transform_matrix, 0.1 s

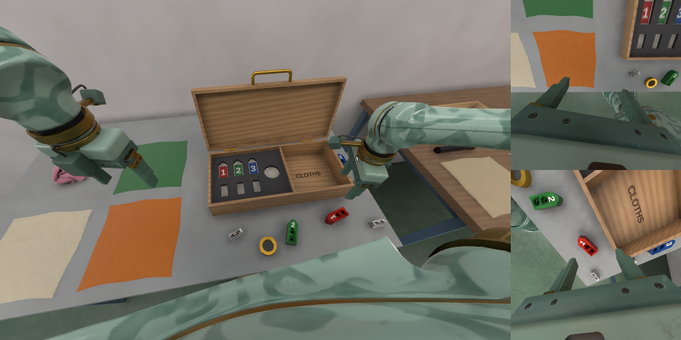R 298 -334 178, 0 1 -100, 93 -37 0, 70. L 369 191 296, 0 -1 -100, -32 -95 0, 93. Base. Head -14 54. Camera 121 -18 593, 56 -14 -81, -25 -97 0
right matrix: 0.369 0.930 -0.001 0.298 0.930 -0.369 0.007 -0.334 0.006 -0.004 -1.000 0.178; gripper: 0.070
left matrix: 0.947 -0.320 0.001 0.369 -0.320 -0.947 -0.005 0.191 0.003 0.004 -1.000 0.296; gripper: 0.093
base: 0.000 0.000 0.000
head: -0.251 0.949

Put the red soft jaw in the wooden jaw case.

right matrix: 0.218 0.976 -0.004 0.289 0.976 -0.218 0.005 -0.336 0.004 -0.005 -1.000 0.154
left matrix: 0.920 -0.393 0.000 0.360 -0.393 -0.920 -0.004 0.203 0.001 0.004 -1.000 0.270; gripper: 0.083
